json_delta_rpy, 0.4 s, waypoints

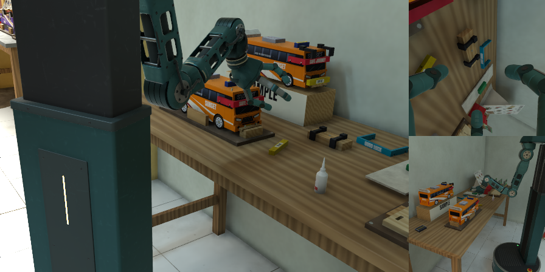R 494 -176 155, 46 -70 -54, -2 -62 78, 88, tips 0 -53 152, 45 26 152, -45 26 152. Base. Camera -679 -536 481, 83 42 -36, 46 -89 3

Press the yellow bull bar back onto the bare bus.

{"arm": {"position": {"x": -18.7, "y": -27.0, "z": -17.4}, "rotation": {"roll": 14.6, "pitch": -8.0, "yaw": -33.4}, "grip": 0.59, "thumb": {"thumb_x": 0.0, "thumb_y": 0.1, "thumb_z": 0.0}, "index": {"index_x": -0.2, "index_y": -0.3, "index_z": 0.0}, "middle": {"middle_x": -0.4, "middle_y": 0.2, "middle_z": 0.0}}}
